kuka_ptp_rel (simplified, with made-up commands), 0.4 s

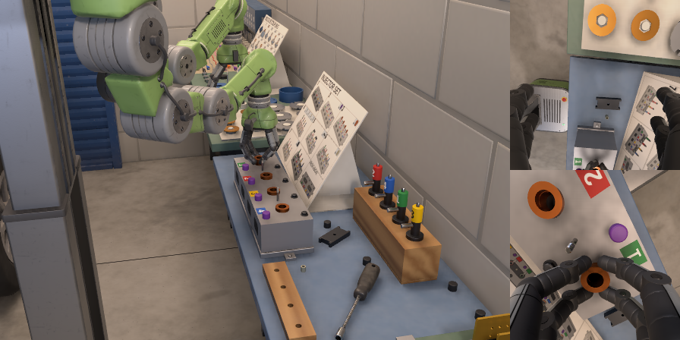R joints -56 28 36 37 136 125 42, 387 266 103, 0 0 -100, -87 49 0, 5, tips 19 -11 145, 18 11 145, -18 11 145, -18 -10 146. L joints 50 -11 91 37 110 159 -115, 357 527 219, 0 0 -100, 100 9 0, 126, tips 18 74 147, 18 -74 147, -18 -74 147, -18 74 147. Torso joints 738. Base. Camera 131 -1096 682, 16 90 -41, 98 -18 -2

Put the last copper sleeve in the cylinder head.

R: PTP_REL {A1 -0.02, A2 -0.05, A3 -0.56, A4 0.18, A5 0.41, A6 -0.69, A7 0.43}
R: GRIP(37.6)
R: SET_thumb({thumb_x -0.6, thumb_y -21.7, thumb_z 3.0})
R: SET_index({index_x 0.0, index_y 24.4, index_z 3.6})
R: SET_middle({middle_x 0.0, middle_y 23.0, middle_z 2.9})
R: SET_ring({ring_x 0.0, ring_y -25.5, ring_z 3.6})
